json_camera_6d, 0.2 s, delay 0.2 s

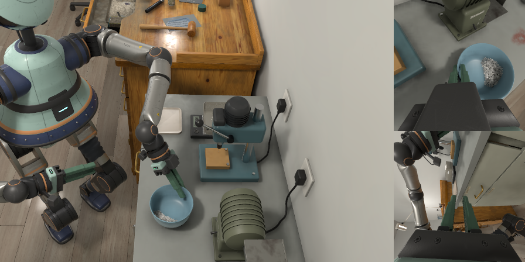R -341 121 1232, 79 -24 57, -23 74 63, 16. L -44 193 1200, 45 83 32, -47 53 -71, 5. Camera 1075, 7 -67 -74
{"right": {"position": [-0.341, 0.121, 1.232], "rotation": [0.572, 0.627, -0.529, -0.233, 0.742, 0.628], "gripper": 0.016}, "left": {"position": [-0.044, 0.193, 1.200], "rotation": [0.759, -0.167, -0.629, -0.469, 0.531, -0.706], "gripper": 0.005}}

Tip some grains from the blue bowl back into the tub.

{"right": {"position": [-0.341, 0.121, 1.232], "rotation": [0.572, 0.627, -0.529, -0.233, 0.742, 0.628], "gripper": 0.016}, "left": {"position": [-0.043, 0.192, 1.200], "rotation": [0.760, -0.167, -0.629, -0.468, 0.530, -0.707], "gripper": 0.000}}
